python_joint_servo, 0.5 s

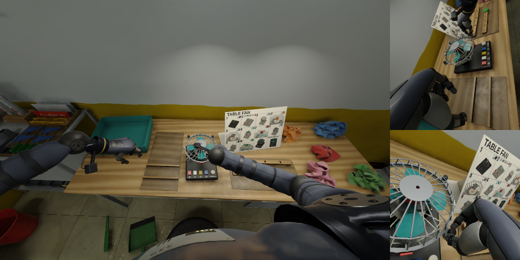R joints 18 35 -54 109 -1 -92 96, 448 -205 147, 2 5 -100, 75 -66 -2, 2, tips 16 35 124, 16 59 125, 7 45 63, -10 43 56, -22 41 51. L joints 62 65 -81 113 90 -46 -29, 450 200 290, 0 0 -100, -36 93 0, 26, tips 15 -19 125, 15 -75 125, 6 -43 74, -10 -40 66, -22 -39 59. Torso joints 916. Camera 124 -15 823, 62 -13 -77, -21 -98 0
right.servo_j([0.318, 0.616, -0.943, 1.908, -0.014, -1.606, 1.679])
right.gripper.move(0.002)
right.move_thumb(0.016, 0.035, 0.124)
right.move_index(0.016, 0.059, 0.125)
right.move_middle(0.007, 0.045, 0.063)
right.move_ring(-0.010, 0.043, 0.056)
right.move_little(-0.022, 0.041, 0.051)
left.servo_j([1.082, 1.140, -1.407, 1.972, 1.571, -0.798, -0.501])
left.gripper.move(0.026)
left.move_thumb(0.015, -0.019, 0.125)
left.move_index(0.015, -0.075, 0.125)
left.move_middle(0.006, -0.043, 0.074)
left.move_ring(-0.010, -0.040, 0.066)
left.move_little(-0.022, -0.039, 0.059)
torso.move(0.916)

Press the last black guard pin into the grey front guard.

right.servo_j([0.321, 0.612, -0.970, 1.860, -0.020, -1.565, 1.702])
right.gripper.move(0.000)
right.move_thumb(0.018, 0.052, 0.118)
right.move_index(0.019, 0.041, 0.118)
right.move_ring(-0.010, 0.044, 0.055)
right.move_little(-0.021, 0.041, 0.052)
left.servo_j([1.084, 1.134, -1.407, 1.965, 1.573, -0.801, -0.503])
left.move_index(0.016, -0.076, 0.125)
left.move_little(-0.021, -0.039, 0.059)
